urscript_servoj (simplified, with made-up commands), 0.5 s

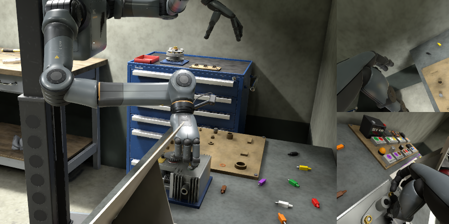R joints 8 52 -12 95 13 -93 96, 518 -540 84, 4 -4 -100, 13 -99 5, 0, tips 17 35 107, 25 56 109, 6 45 64, -14 42 57. L joints 80 39 -57 104 55 -95 74, 606 -11 363, 0 0 -100, -100 0 0, 96, tips 17 13 122, 29 -106 123, 6 -107 125, -18 -107 121. Torso joints 746. Base. Camera 523 -1417 522, -7 95 -32, 99 9 4
right: servoj([0.1315, 0.9020, -0.2170, 1.6577, 0.2186, -1.6214, 1.6681])
right: rq_move(255)
right: set_thumb([0.017, 0.035, 0.107])
right: set_index([0.025, 0.056, 0.109])
right: set_middle([0.006, 0.045, 0.064])
right: set_ring([-0.014, 0.042, 0.057])
left: servoj([1.4045, 0.6826, -0.9939, 1.8095, 0.9544, -1.6575, 1.2861])
left: rq_move(0)
left: set_thumb([0.017, 0.013, 0.122])
left: set_index([0.029, -0.106, 0.123])
left: set_middle([0.006, -0.107, 0.125])
left: set_ring([-0.018, -0.107, 0.121])
set_torso([0.746])
set_base([0.000, 0.000, 0.0000])

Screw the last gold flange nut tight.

right: servoj([0.0767, 0.9539, -0.2082, 1.7078, 0.2476, -1.5237, 1.5872])
right: rq_move(246)
right: set_thumb([0.016, 0.032, 0.107])
right: set_index([0.025, 0.060, 0.109])
right: set_middle([0.006, 0.044, 0.064])
right: set_ring([-0.013, 0.042, 0.057])
left: servoj([1.4061, 0.6827, -0.9921, 1.8104, 0.9565, -1.6597, 1.2864])
set_torso([0.745])
set_base([0.000, 0.000, -0.0009])
